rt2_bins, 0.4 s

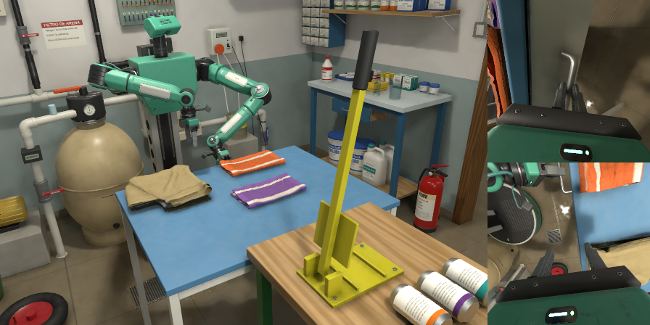R 606 -83 956, 0 0 -100, 100 0 0, 62. L 609 102 731, 82 -1 -57, -57 1 -82, 12. Base. Camera 2196 -672 1586, -80 43 -41, 49 87 -5

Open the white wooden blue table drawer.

0 128 128 128 128 128 128 111 123 128 128 128 128 127 255 128 128 128
